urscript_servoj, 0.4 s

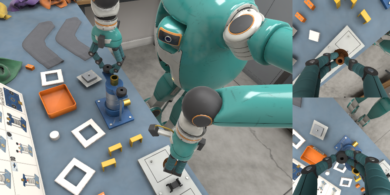R joints 116 34 -80 102 102 -84 -47, 390 44 178, 0 0 -100, -75 66 0, 21, tips 0 -20 144, 12 18 146, -12 20 145. L joints 62 111 -56 128 -80 71 -98, 335 398 122, 0 0 -100, -70 -71 0, 12, tips 0 14 145, 12 -15 146, -12 -14 146. Torso joints 450. Base. Camera 560 542 629, -38 -55 -75, -89 45 12
servoj([2.0326, 0.5903, -1.4040, 1.7783, 1.7887, -1.4582, -0.8124]) # right
rq_move(212) # right
set_thumb([0.000, -0.020, 0.144]) # right
set_index([0.012, 0.018, 0.146]) # right
set_middle([-0.012, 0.020, 0.145]) # right
servoj([1.0887, 1.9319, -0.9781, 2.2326, -1.4007, 1.2409, -1.7053]) # left
rq_move(232) # left
set_thumb([0.000, 0.014, 0.145]) # left
set_index([0.012, -0.015, 0.146]) # left
set_middle([-0.012, -0.014, 0.146]) # left
set_torso([0.450])
set_base([0.000, 0.000, 0.0000])

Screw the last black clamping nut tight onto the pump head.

servoj([2.1025, 0.5952, -1.4788, 1.7809, 1.8440, -1.3917, 0.0562]) # right
rq_move(242) # right
set_thumb([0.000, 0.010, 0.129]) # right
set_index([0.012, -0.008, 0.134]) # right
set_middle([-0.012, -0.006, 0.135]) # right
servoj([1.0925, 1.9392, -0.9745, 2.2351, -1.3951, 1.2406, -1.7074]) # left
rq_move(255) # left
set_thumb([0.000, -0.002, 0.138]) # left
set_index([0.012, -0.003, 0.142]) # left
set_middle([-0.012, -0.003, 0.142]) # left
set_torso([0.448])
set_base([0.000, 0.000, -0.0002])
